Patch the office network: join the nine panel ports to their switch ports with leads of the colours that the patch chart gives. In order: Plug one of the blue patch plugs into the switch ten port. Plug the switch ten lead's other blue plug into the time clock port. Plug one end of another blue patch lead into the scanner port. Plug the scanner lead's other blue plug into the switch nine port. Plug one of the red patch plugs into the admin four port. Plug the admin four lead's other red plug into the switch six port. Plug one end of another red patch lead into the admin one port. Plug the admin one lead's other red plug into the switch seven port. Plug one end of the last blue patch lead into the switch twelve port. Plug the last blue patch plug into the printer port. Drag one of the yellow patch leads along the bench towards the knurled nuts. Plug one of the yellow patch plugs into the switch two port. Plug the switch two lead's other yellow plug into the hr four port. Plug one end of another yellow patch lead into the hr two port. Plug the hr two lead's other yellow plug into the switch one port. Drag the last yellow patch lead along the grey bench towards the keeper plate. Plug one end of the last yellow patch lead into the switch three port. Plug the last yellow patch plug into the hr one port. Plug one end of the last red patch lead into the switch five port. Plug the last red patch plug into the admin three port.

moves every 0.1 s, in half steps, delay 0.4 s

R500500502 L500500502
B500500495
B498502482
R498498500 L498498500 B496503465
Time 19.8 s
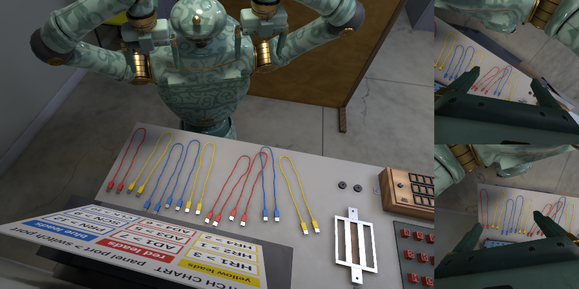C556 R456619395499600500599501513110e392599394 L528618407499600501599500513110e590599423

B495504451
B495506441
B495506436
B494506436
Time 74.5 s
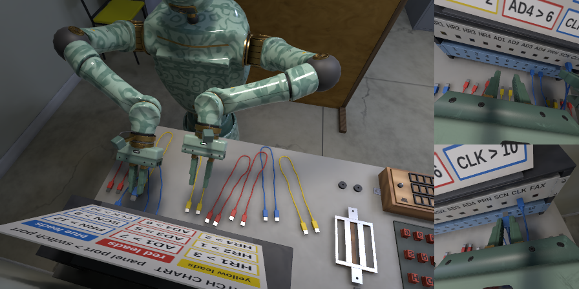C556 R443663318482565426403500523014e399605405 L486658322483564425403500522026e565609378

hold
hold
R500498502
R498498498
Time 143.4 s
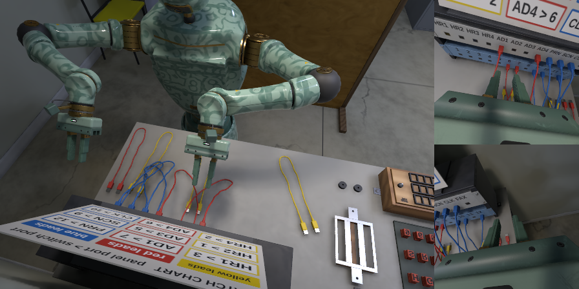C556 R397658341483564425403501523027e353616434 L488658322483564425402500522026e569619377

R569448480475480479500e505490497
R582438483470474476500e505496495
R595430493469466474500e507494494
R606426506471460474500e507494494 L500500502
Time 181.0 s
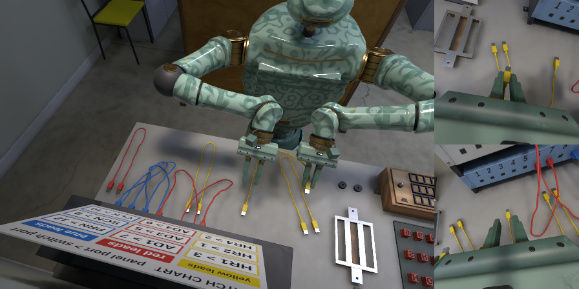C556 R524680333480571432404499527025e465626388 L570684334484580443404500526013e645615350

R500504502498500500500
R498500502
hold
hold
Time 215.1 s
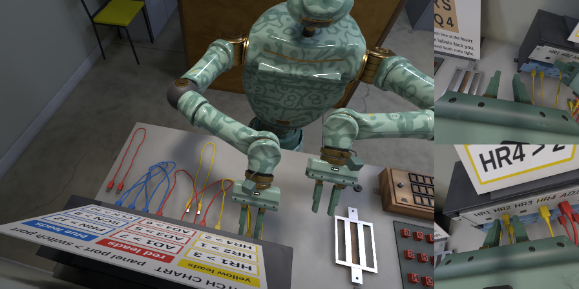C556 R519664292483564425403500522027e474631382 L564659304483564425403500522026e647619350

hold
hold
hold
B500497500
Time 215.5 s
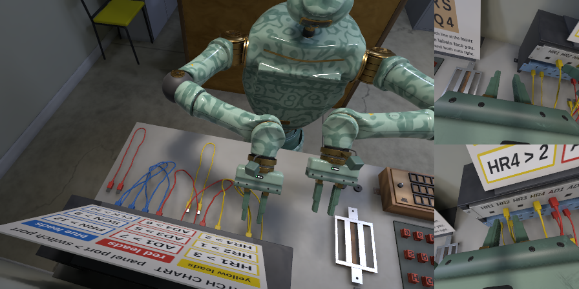C556 R520658298483564425402500522027e472626384 L564659304483564425403500522026e647619350

B500488500
B499475500
B499463500
R495498503500500500500 B499454500
B499448499
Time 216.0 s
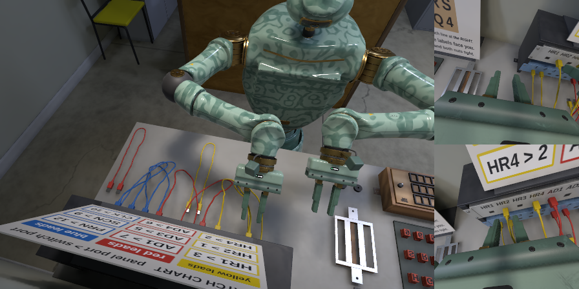C556 R520659299483564425403500522027e471625384 L564659304483564425403500522026e646619350

B499446499
B499447500
B499452500
B499461500
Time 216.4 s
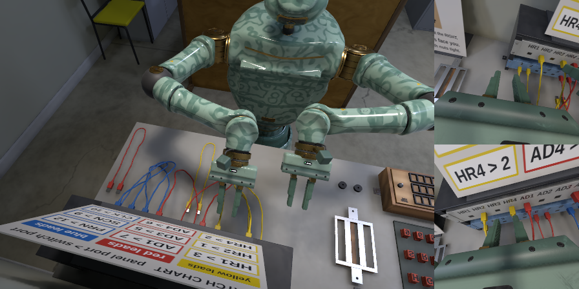C556 R502659303482564425403500523027e456625388 L546659308483564425403500523026e631619353

B499472500
B499486500
hold
hold
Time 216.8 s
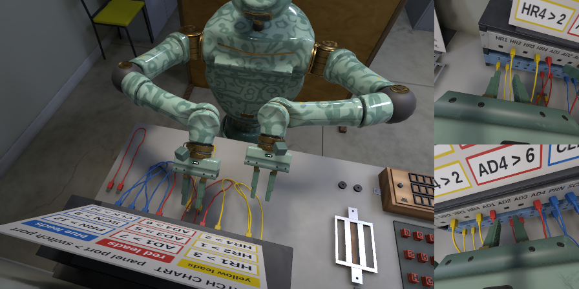C556 R480659309483564425403500523027e434625393 L524659314483564425403500523026e609619359

hold
hold
hold
hold
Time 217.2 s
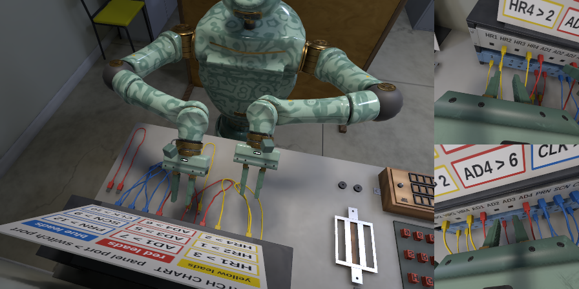C556 R476658310483564425403500522027e427625396 L520659315483564425403500523026e602619361

R474498514
R447498527
R425496538
R412496545
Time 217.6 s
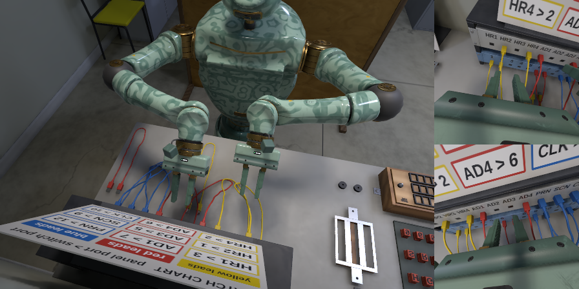C556 R476659310482564425403500523027e427625396 L519659315483564425403500523026e602619361

R406498548
R404498549
R406498546500500500500
R406498546
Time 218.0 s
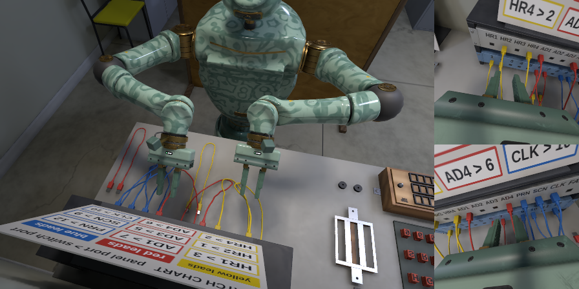C556 R463658316482564425403500522027e418626402 L519659315483564425403500523026e602619361

R408498546
R411496543
R430496535e472502566
R452498525e484500545
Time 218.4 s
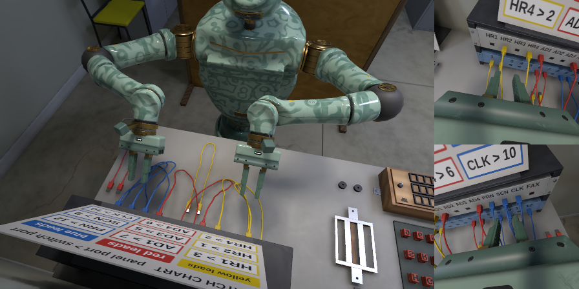C556 R442658326483564425403500522027e403629418 L520659315483564425403500523026e602619361

R476498514
hold
hold
hold
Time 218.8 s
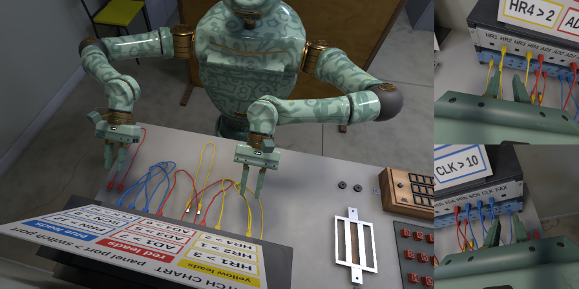C556 R424657334483564425403500522027e394632435 L519659315483564425403500523026e602619361

hold
L494496501499500504500
L484490500498502509500
L471484500495506515500e498498500
L460476503494508520500e494492501
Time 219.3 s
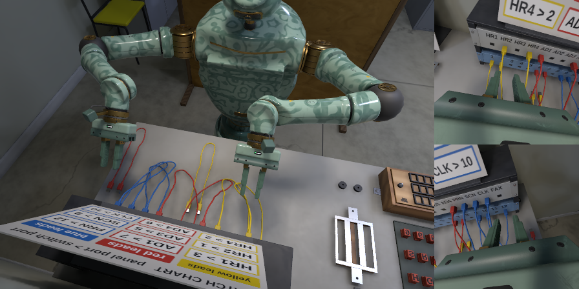C556 R423657335483564425403500522027e393632438 L520659315483564425403500523026e602619361

L448468506494510526500e490492500
L436460506493514532500e490492500
L427452513492518537500e492494500
L419444523491522541500e487496499
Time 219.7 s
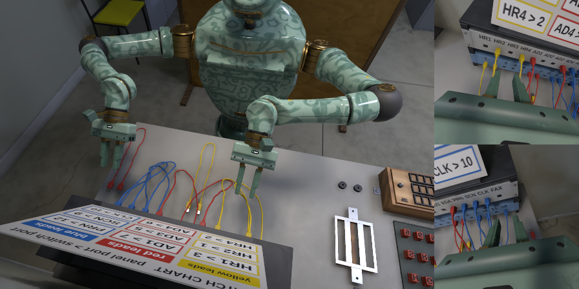C556 R423657335483564425403500522027e393632438 L515656315475561424404492525026e602619361

L411436533491528543500e484494500
L406428546493536543500e484488502
L406422563493542543500e486490501
L406424581495550540500e482494500
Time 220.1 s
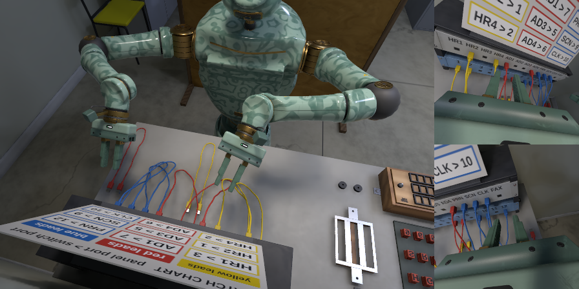C556 R423658335483564425403500522027e393632438 L500647317453548425412470536026e599617361

Re500502500 L412426598493556534500e482492500
L421432621492562528500e480488501
R500498502 L431444639492568520500e476488501
L445462652490572510500e474490502
